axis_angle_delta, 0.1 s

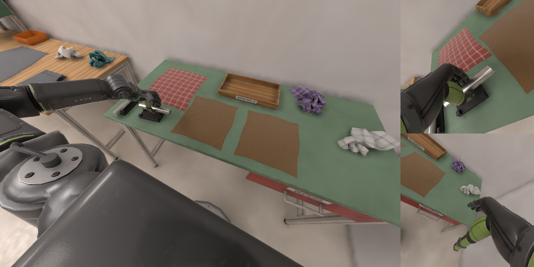R 291 -420 1117, 0 0 -100, 100 0 0, 96, tips 15 -12 123, 21 106 124, 4 106 125, -13 107 122, -28 104 102. L 406 462 912, 0 1 -100, -100 -10 0, 20, tips 17 -32 124, 20 -69 124, 3 -67 126, -13 -67 122, -28 -66 109. Base. Head 28 55. Camera 84 35 1392, 51 27 -82, 47 -88 0

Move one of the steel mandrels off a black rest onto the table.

right position: 0.0 0.0 0.0; rotation: 0.99 -0.12 0.00 0.1
left position: 0.9 -2.6 0.4; rotation: -0.05 0.01 -1.00 1.0; gripper: 0.5; thumb: -0.4 -2.4 -0.9; index: 0.0 1.0 -0.3; middle: 0.1 1.2 -0.5; ring: 0.1 0.6 -0.2; little: 0.0 0.0 0.0
